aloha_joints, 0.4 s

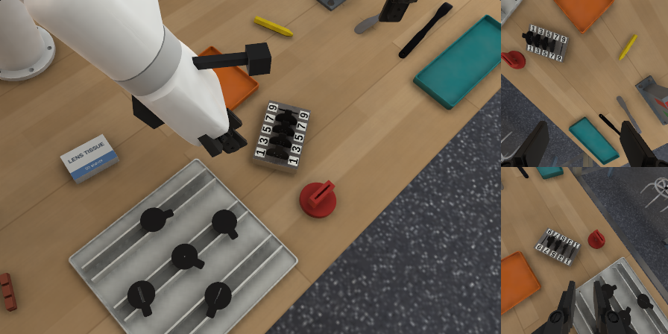R joints 5 -11 13 148 55 25 -96, 479 -175 164, 33 42 -85, 89 -43 13, 24. L joints 33 -7 -6 127 1 59 -96, 445 129 219, 1 -4 -100, -84 54 -3, 89. Camera 711 -358 668, -30 31 -90, 60 79 7
[0.577, -0.124, -0.105, 2.209, 0.021, 1.031, -1.683, 1.00, 0.080, -0.189, 0.226, 2.581, 0.954, 0.431, -1.674, 0.28]

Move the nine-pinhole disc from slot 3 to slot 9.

[0.577, -0.124, -0.105, 2.209, 0.021, 1.031, -1.683, 1.00, 0.260, -0.043, 0.304, 2.497, 1.746, 0.165, -2.048, 0.12]
